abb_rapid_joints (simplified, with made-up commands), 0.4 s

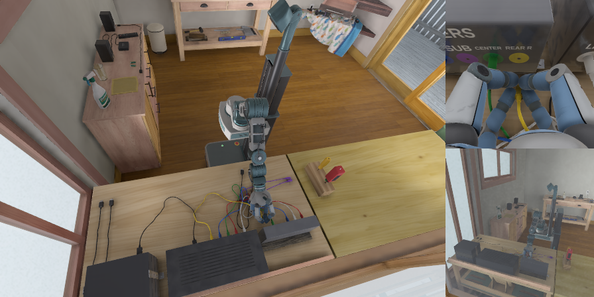R joints -84 1 36 105 -5 -10 130, 116 750 66, 0 75 -66, 70 -47 -54, 12, tips 0 -15 153, 11 0 151, 0 16 154, -20 0 155. Torso joints 557. Base. Camera 440 967 1083, -18 -54 -82, -97 22 7
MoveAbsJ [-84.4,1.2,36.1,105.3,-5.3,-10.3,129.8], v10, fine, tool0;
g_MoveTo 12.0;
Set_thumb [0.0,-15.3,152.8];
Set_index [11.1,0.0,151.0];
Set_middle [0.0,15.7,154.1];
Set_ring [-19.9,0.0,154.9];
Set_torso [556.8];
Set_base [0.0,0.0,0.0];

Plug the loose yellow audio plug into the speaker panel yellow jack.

MoveAbsJ [-84.5,1.1,37.3,102.7,-5.1,-8.8,130.1], v30, fine, tool0;
g_MoveTo 0.0;
Set_thumb [0.0,-14.4,153.2];
Set_index [8.3,0.0,150.6];
Set_middle [0.0,5.6,149.6];
Set_ring [-7.8,0.0,149.7];
